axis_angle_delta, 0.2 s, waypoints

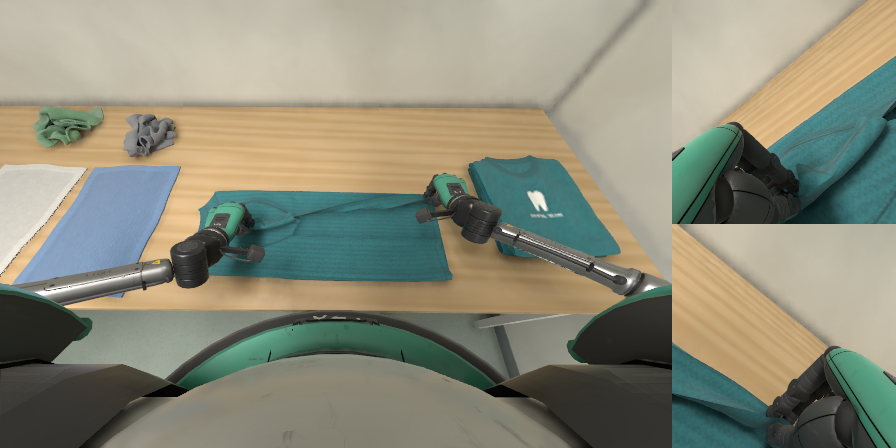R 477 -265 838, 37 0 -93, 93 0 37, 0, tips 14 35 125, 22 49 125, 4 49 126, -13 47 121, -27 49 110. L 381 231 842, 32 0 -95, -95 0 -32, 0, tips 15 -38 125, 22 -52 126, 4 -51 126, -13 -47 122, -28 -49 109. Base. Head 0 57. Camera 92 0 1357, 49 0 -87, 0 -100 0

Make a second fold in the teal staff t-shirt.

right position: 0.0 0.0 0.0; rotation: 0.00 1.00 0.00 1.0; thumb: 0.2 1.4 -0.4; index: -0.2 -0.6 -0.2; middle: 0.0 -0.3 -0.2; ring: 0.0 0.3 0.1; little: -0.1 0.2 0.0
left position: 0.0 0.0 0.1; thumb: 0.1 -1.4 -0.5; index: -0.2 0.6 -0.3; middle: 0.0 0.3 -0.2; ring: 0.0 -0.2 0.0; little: -0.1 -0.2 0.0
base: 0.0 0.0 0.0
head: 0.0 -0.4
